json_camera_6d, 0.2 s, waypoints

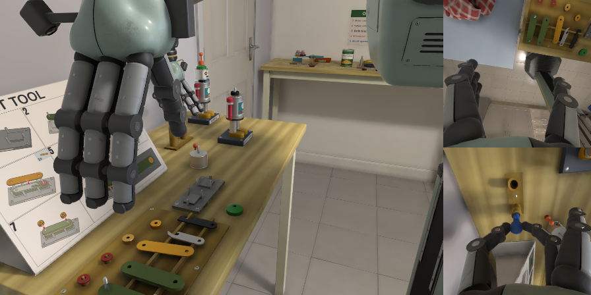R -155 -120 1029, 3 92 39, 92 13 -36, 17, tips 0 -20 145, 23 90 139, 0 15 146, -23 91 138. L -72 1 313, 2 92 39, 30 -38 88, 126, tips 0 76 145, 23 -74 147, 0 -74 147, -23 -74 147. Base. Camera 1269, -1 -92 -39
{"right": {"position": [-0.155, -0.120, 1.029], "rotation": [0.383, -0.373, 0.845, 0.923, 0.129, -0.362], "gripper": 0.017, "thumb": [0.000, -0.020, 0.145], "index": [0.023, 0.090, 0.139], "middle": [0.000, 0.015, 0.146], "ring": [-0.023, 0.091, 0.138]}, "left": {"position": [-0.072, 0.001, 0.313], "rotation": [-0.955, -0.101, 0.278, 0.295, -0.380, 0.877], "gripper": 0.126, "thumb": [0.000, 0.076, 0.145], "index": [0.023, -0.074, 0.147], "middle": [0.000, -0.074, 0.147], "ring": [-0.023, -0.074, 0.147]}, "base": [0.000, 0.000, 0.000]}

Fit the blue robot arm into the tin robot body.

{"right": {"position": [-0.141, -0.162, 1.018], "rotation": [0.382, -0.373, 0.845, 0.924, 0.126, -0.362], "gripper": 0.002, "thumb": [0.000, -0.009, 0.141], "index": [0.023, 0.088, 0.140], "middle": [0.000, -0.001, 0.140], "ring": [-0.023, 0.084, 0.142]}, "left": {"position": [-0.072, 0.001, 0.313], "rotation": [-0.955, -0.100, 0.278, 0.295, -0.380, 0.877], "gripper": 0.126, "thumb": [0.000, 0.076, 0.145], "index": [0.023, -0.074, 0.147], "middle": [0.000, -0.074, 0.147], "ring": [-0.023, -0.074, 0.147]}, "base": [0.000, 0.000, 0.000]}
